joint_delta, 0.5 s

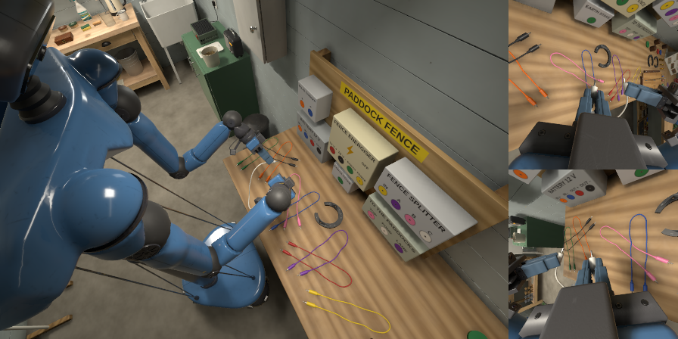R joints -5 -2 126 33 -93 9, 467 -61 233, 36 58 -73, 23 -81 -53, 11. L joints -4 -2 126 34 -95 9, 466 62 235, 35 -58 -73, -23 -81 53, 11. Torso joints 803. Base. Camera 279 -476 1024, 12 55 -83, 90 -41 -15

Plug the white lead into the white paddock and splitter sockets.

R508499500506498495489 L493501500495502505489 B500468500
